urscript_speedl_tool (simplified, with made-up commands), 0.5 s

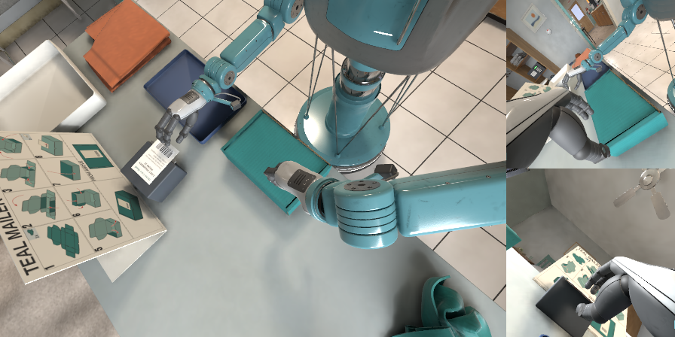R -305 586 276, -53 56 -63, -36 -83 -43, 30, tips 15 24 124, 21 69 125, 4 70 125. L 7 521 117, -4 100 -1, 78 2 -62, 62, tips 15 -8 125, 21 -85 125, 4 -85 125. Base. Camera 1463, -15 94 30, 99 15 0

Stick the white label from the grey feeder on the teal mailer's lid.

right: speedl(in_tool([0.000, 0.020, 0.031, 0.00, 0.00, 0.00]), a=5)
right: rq_move(176)
right: set_thumb([0.000, 0.000, 0.000])
right: set_index([0.000, 0.000, 0.000])
right: set_middle([0.000, 0.000, 0.000])
left: speedl(in_tool([0.000, -0.001, 0.000, 0.00, 0.00, 0.00]), a=5)
left: rq_move(92)
left: set_thumb([0.000, 0.000, 0.000])
left: set_index([0.000, 0.000, 0.000])
left: set_middle([0.000, 0.000, 0.000])
set_base([0.000, 0.000, 0.000])
